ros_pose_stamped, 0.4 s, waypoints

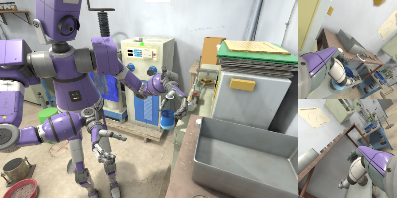R 432 148 8, 60 77 -23, 79 -61 0, 78, tips 15 0 125, 21 93 126, 4 93 125, -12 94 122. L 435 361 120, 52 -78 -35, -83 -56 0, 48, tips 15 -12 124, 20 -75 125, 4 -75 126, -13 -75 121. Camera 843 115 442, -81 32 -49, 37 93 -1
right_pose: {position: {x: 0.4321, y: 0.1476, z: 0.0081}, orientation: {x: -0.703, y: -0.344, z: -0.559, w: 0.273}}
right_gripper: {position: 0.0776}
right_thumb: {thumb_x: 0.0150, thumb_y: 0.0004, thumb_z: 0.1249}
right_index: {index_x: 0.0210, index_y: 0.0930, index_z: 0.1256}
right_middle: {middle_x: 0.0040, middle_y: 0.0930, middle_z: 0.1253}
right_ring: {ring_x: -0.0125, ring_y: 0.0936, ring_z: 0.1217}
left_pose: {position: {x: 0.4350, y: 0.3608, z: 0.1205}, orientation: {x: 0.724, y: -0.387, z: 0.504, w: 0.269}}
left_gripper: {position: 0.0481}
left_thumb: {thumb_x: 0.0151, thumb_y: -0.0123, thumb_z: 0.1243}
left_index: {index_x: 0.0205, index_y: -0.0753, index_z: 0.1253}
left_middle: {middle_x: 0.0036, middle_y: -0.0755, middle_z: 0.1255}
left_ring: {ring_x: -0.0129, ring_y: -0.0748, ring_z: 0.1215}

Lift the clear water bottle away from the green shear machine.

right_pose: {position: {x: 0.4321, y: 0.1475, z: 0.0082}, orientation: {x: -0.703, y: -0.344, z: -0.559, w: 0.274}}
right_gripper: {position: 0.0774}
right_thumb: {thumb_x: 0.0151, thumb_y: 0.0004, thumb_z: 0.1249}
right_index: {index_x: 0.0210, index_y: 0.0931, index_z: 0.1256}
right_middle: {middle_x: 0.0040, middle_y: 0.0934, middle_z: 0.1253}
right_ring: {ring_x: -0.0125, ring_y: 0.0929, ring_z: 0.1217}
left_pose: {position: {x: 0.4698, y: 0.2644, z: 0.0652}, orientation: {x: 0.699, y: -0.429, z: 0.487, w: 0.301}}
left_gripper: {position: 0.0342}
left_thumb: {thumb_x: 0.0151, thumb_y: -0.0424, thumb_z: 0.1183}
left_index: {index_x: 0.0201, index_y: -0.0577, index_z: 0.1214}
left_middle: {middle_x: 0.0041, middle_y: -0.0661, middle_z: 0.1233}
left_ring: {ring_x: -0.0119, ring_y: -0.0698, ring_z: 0.1207}
